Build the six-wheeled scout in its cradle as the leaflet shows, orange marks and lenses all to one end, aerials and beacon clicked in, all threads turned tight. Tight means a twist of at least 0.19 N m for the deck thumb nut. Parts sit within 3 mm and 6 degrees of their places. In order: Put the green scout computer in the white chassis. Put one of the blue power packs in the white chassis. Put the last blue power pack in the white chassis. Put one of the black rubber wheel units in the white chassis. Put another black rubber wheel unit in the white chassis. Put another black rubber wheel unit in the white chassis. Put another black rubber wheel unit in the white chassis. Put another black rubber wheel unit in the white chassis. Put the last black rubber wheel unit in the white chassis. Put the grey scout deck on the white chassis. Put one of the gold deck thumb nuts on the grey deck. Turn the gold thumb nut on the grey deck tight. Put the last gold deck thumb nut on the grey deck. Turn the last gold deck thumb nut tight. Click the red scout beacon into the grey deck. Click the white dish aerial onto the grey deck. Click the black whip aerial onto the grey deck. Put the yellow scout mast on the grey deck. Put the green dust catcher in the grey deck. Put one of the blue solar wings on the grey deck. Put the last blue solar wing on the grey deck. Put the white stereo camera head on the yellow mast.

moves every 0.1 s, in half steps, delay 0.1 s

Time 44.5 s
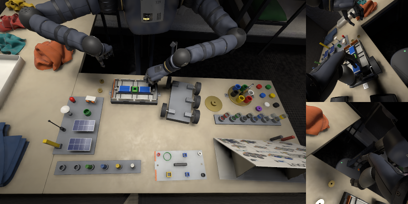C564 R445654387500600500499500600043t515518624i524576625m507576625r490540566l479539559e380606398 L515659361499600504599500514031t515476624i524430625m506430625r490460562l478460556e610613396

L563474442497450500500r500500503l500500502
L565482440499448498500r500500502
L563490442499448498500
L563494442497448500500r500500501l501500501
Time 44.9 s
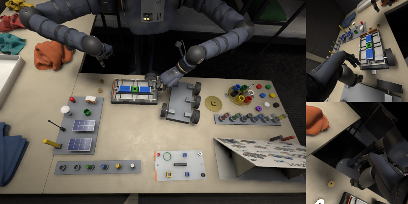C564 R445654387500600500499500600043t515518624i524576625m507576625r490540566l479539559e380606398 L527655349499600503588500547033t515477624i524429625m506429625r490459565l478460558e616609400

L563496442497448500500l501500501
L563500442499448498500
L563504442499448498500l500500501
L563506442497450497500e507490505
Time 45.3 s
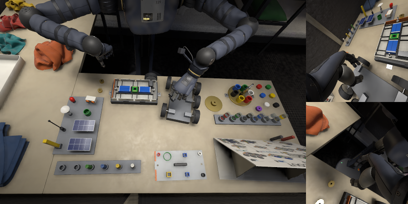C564 R445654387500600500499500600043t515518624i524576625m507576625r490540566l479539559e380606398 L543655334498600501560500580033t515477624i524429625m506429625r490459566l479461559e620607404

Re500498500 L560510444497452497500
L554512449499454498500
L546516458499462498500
L536522468500470497500
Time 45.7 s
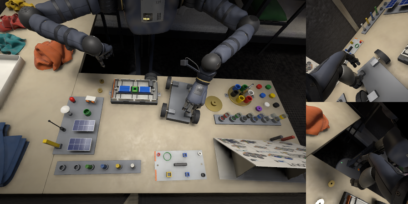C564 R445654387500600500499500600043t515518624i524576625m507576625r490540566l479539559e380606398 L554657324499600500533500595033t515477624i524429625m506429625r490459566l479461559e620605404

L522520480499480498500
L511518488499490498500
L505510496
hold
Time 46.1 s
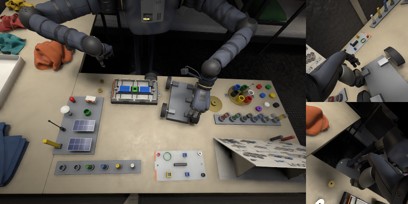C564 R445654387500600500499500600043t515518624i524576625m507576625r490540566l479539559e380606398 L558661320500600500520500598033t515477624i524429625m506429625r490459566l479461559e619607403

L500500500500500500500
L500500500
hold
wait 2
L500520500
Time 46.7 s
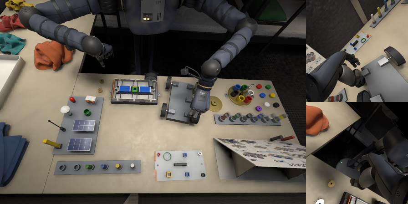C564 R445654387500600500499500600043t515518624i524576625m507576625r490540566l479539559e380606398 L558661320500600500520500598033t515477624i524429625m506429625r490459566l479461559e619607403

L500540500
L498548501
L500544500t500497500i500504500m500504500
L500534500t500496500i500505500m500505500
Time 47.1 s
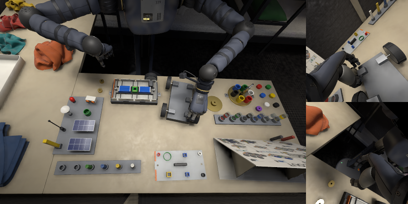C564 R445654387500600500499500600043t515518624i524576625m507576625r490540566l479539559e380606398 L558670320500600500520500598032t515476624i524430625m506430625r490459566l479461559e618612403

L500520500i500505500
Lt500497500i500505500m500505500
L500502500t500497500
Lt500497500i500505500m500505500
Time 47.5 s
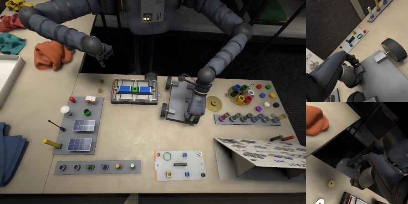C564 R445654387500600500499500600043t515518624i524576625m507576625r490540566l479539559e380606398 L558673320500600500520500598022t515472624i524436626m506436625r490459566l479461559e618614403

Lt500497500i500506500m500505500
Lt500499500i499501500m500501500
Lt500495499i499502499m500501499r500500499l500500499
Lt501489497i499503498m500503498r500500497l500500497
